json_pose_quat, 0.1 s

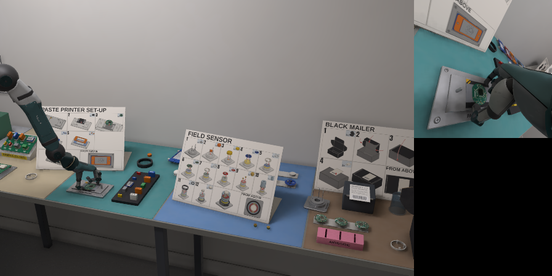R 235 562 821, 11 1 -99, 18 98 3, 37, tips 14 12 113, 15 84 115, 6 44 74. Base. Camera 1703 -324 1835, -60 67 -43, 75 66 -1
{"arm": {"position": [0.235, 0.562, 0.821], "rotation": [0.053, 0.093, 0.994, 0.008], "gripper": 0.037, "thumb": [0.014, 0.012, 0.113], "index": [0.015, 0.084, 0.115], "middle": [0.006, 0.044, 0.074]}, "base": [0.000, 0.000, 0.000]}

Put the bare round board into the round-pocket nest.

{"arm": {"position": [0.234, 0.560, 0.818], "rotation": [0.054, 0.093, 0.994, 0.009], "gripper": 0.040, "thumb": [0.015, 0.007, 0.114], "index": [0.015, 0.082, 0.114], "middle": [0.006, 0.044, 0.073]}}
